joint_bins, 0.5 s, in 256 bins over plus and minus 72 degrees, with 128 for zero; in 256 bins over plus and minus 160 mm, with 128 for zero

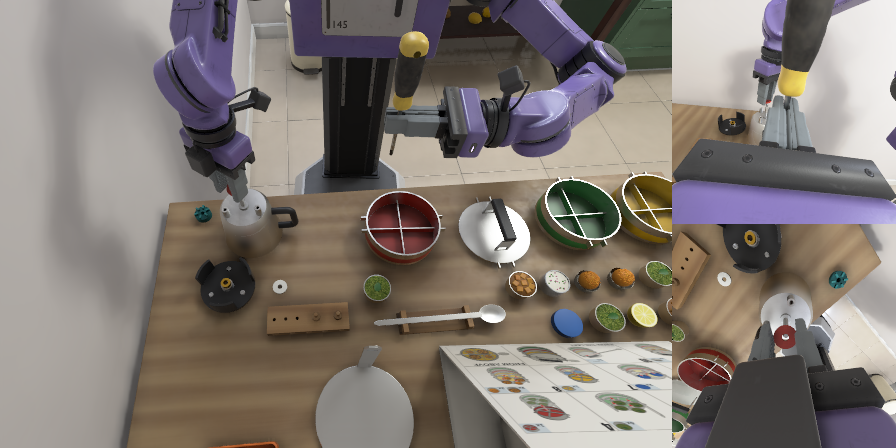R joints 152 -10 -6 95 30 -64 41, 541 -240 174, 6 -3 -100, -51 -86 0, 29. L joints 61 48 126 103 132 55 -80, 505 21 299, -1 -100 -1, -100 1 0, 5. Torso joints 701. Base. Camera 895 -59 674, -50 0 -87, -2 100 1

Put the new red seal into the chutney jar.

129 127 128 131 127 131 127 69 128 128 128 128 128 128 128 0 128 128 128 128
